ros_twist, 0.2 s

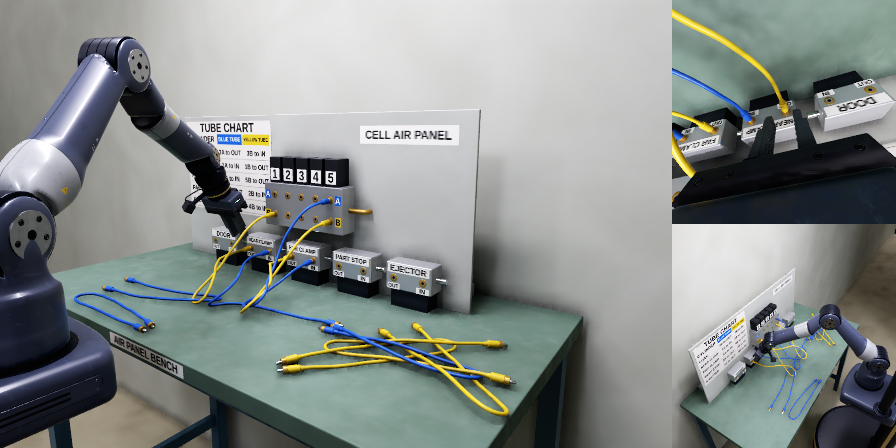R 669 243 116, 46 2 -89, -4 100 0, 28. Base. Camera -146 -756 390, 76 62 -20, 63 -77 -1

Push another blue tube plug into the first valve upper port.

twist: {linear: {x: -0.008, y: -0.003, z: 0.020}, angular: {x: 0.00, y: 0.00, z: 0.00}}
gripper: {position: 0.028}
cmd_vel: {linear: {x: 0.000, y: 0.000}, angular: {z: 0.00}}
